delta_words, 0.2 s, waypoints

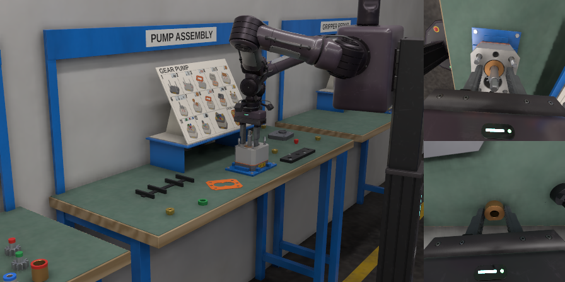R 176 571 2348, -15 98 9, -53 0 -85, 38. L 142 489 1837, 0 100 0, -79 0 61, 45. Base. Camera 1444, 0 26 97, 100 -1 0

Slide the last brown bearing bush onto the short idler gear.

R right 0 close 16 L near 1 tipaway 0 close 26 B500500500
